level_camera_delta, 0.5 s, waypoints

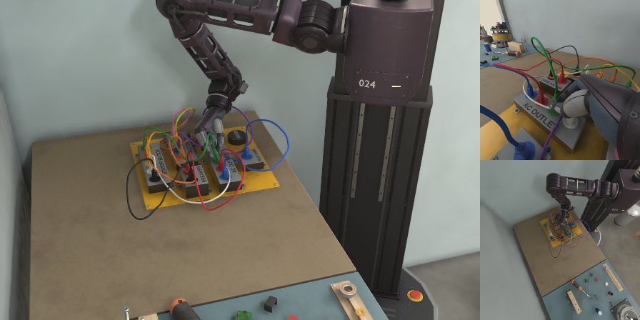R -64 782 1232, 30 77 -57, -84 -6 -53, 0, tips 20 38 103, 12 53 108, 6 39 53, -8 36 47, -18 35 43. Base. Camera 829, -1 55 84, 100 1 0

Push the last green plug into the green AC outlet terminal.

R501505500500485499500t498530482i509457476m500499500r500500500l500500500 B500500500
